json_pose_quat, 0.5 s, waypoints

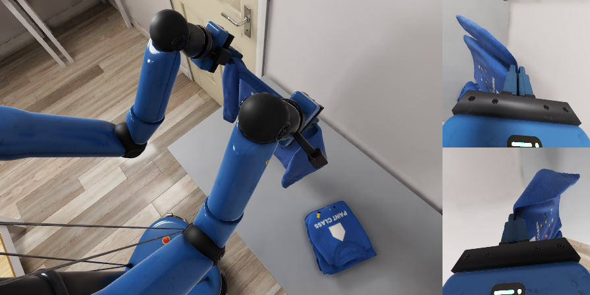R 653 -124 496, 67 0 -74, -74 0 -67, 3. L 653 133 498, 67 0 -74, 74 1 67, 7. Base. Camera 352 -263 985, 21 39 -90, 78 -62 -9
{"right": {"position": [0.653, -0.124, 0.496], "rotation": [0.254, -0.659, 0.661, -0.254], "gripper": 0.003}, "left": {"position": [0.653, 0.133, 0.498], "rotation": [0.256, 0.657, 0.662, 0.254], "gripper": 0.007}, "base": [0.000, 0.000, 0.000]}

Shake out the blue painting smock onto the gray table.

{"right": {"position": [0.652, -0.125, 0.497], "rotation": [0.254, -0.659, 0.660, -0.254], "gripper": 0.001}, "left": {"position": [0.651, 0.133, 0.498], "rotation": [0.257, 0.657, 0.662, 0.254], "gripper": 0.006}}
